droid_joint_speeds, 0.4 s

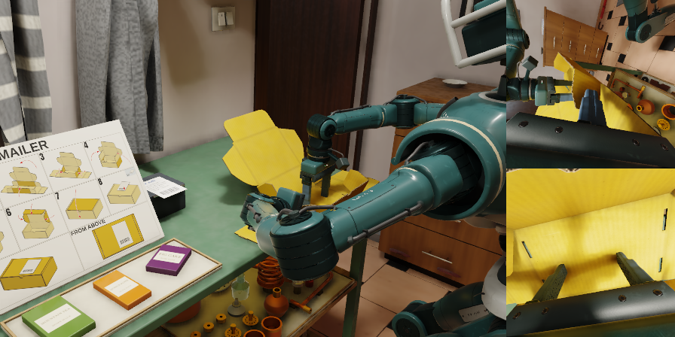R joints 79 13 -87 88 80 -90 71, 449 5 775, 0 0 -100, -6 100 0, 88. L joints 55 76 -78 114 143 -46 2, 368 171 812, 4 -90 -44, -1 44 -90, 0. Torso joints 266. Base. Camera -206 1023 1359, 61 -70 -38, -75 -66 2

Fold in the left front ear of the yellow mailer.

[0.00, 0.00, 0.00, 0.00, 0.00, 0.00, 0.00, 0.20, 0.11, -0.33, -0.01, -0.07, -0.25, 0.14, 0.36, 1.00, -0.001, 0.000, 0.000, 0.000]
